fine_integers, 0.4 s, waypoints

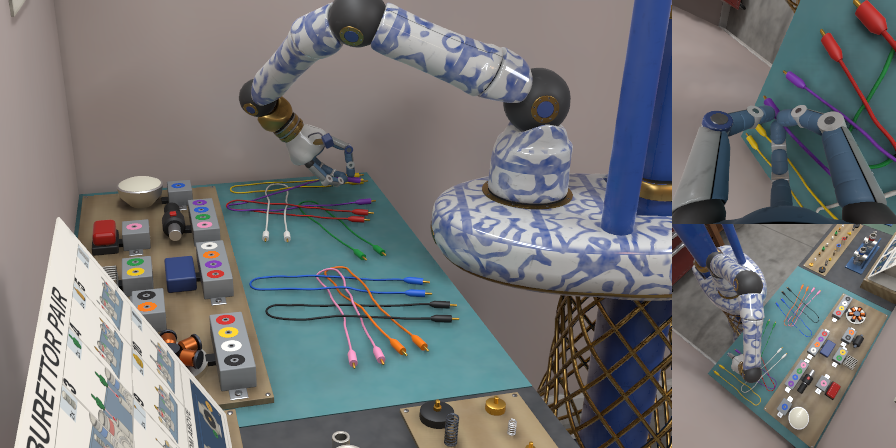R 400 -216 864, -66 -17 -73, 72 16 -68, 8, tips 0 -20 144, 7 -4 138, -7 -4 138. Base. Camera 350 1390 1476, 4 -91 -41, -100 -4 1
40025,-21623,86413,-16028,-20153,8089,788,0,-2042,14356,653,-395,13810,-677,-380,13820,0,0,0

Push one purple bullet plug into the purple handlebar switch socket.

48377,-17426,93223,-19686,-23045,3735,1944,0,-2660,14724,-1097,-667,12553,1078,-685,12618,16,0,1
